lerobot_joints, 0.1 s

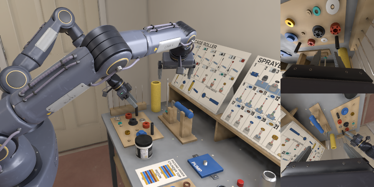R joints -4 58 29 46 -17 65 -50, 676 10 1127, 20 54 -82, -94 35 0, 110. L joints 18 44 3 102 -61 -1 20, 581 259 906, 56 -19 -81, 32 95 0, 42. Torso joints 589. Base. Camera 245 -736 1424, 32 86 -40, 93 -36 -3
{"right_j1.pos": -3.8, "right_j2.pos": 57.9, "right_j3.pos": 28.6, "right_j4.pos": 45.5, "right_j5.pos": -16.6, "right_j6.pos": 64.8, "right_j7.pos": -49.9, "right_grip.pos": 100, "left_j1.pos": 18.3, "left_j2.pos": 44.0, "left_j3.pos": 3.4, "left_j4.pos": 102.1, "left_j5.pos": -61.3, "left_j6.pos": -1.4, "left_j7.pos": 20.2, "left_grip.pos": 38, "t1.pos": 589.3, "forward.pos": 0.0, "left.pos": 0.0, "turn_left.pos": 0.0}

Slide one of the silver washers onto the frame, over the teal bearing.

{"right_j1.pos": -3.8, "right_j2.pos": 57.9, "right_j3.pos": 28.6, "right_j4.pos": 45.5, "right_j5.pos": -16.6, "right_j6.pos": 64.8, "right_j7.pos": -49.9, "right_grip.pos": 100, "left_j1.pos": 16.1, "left_j2.pos": 40.7, "left_j3.pos": -5.4, "left_j4.pos": 109.9, "left_j5.pos": -63.0, "left_j6.pos": -10.2, "left_j7.pos": 20.4, "left_grip.pos": 38, "t1.pos": 589.4, "forward.pos": 0.0, "left.pos": 0.0, "turn_left.pos": 0.0}
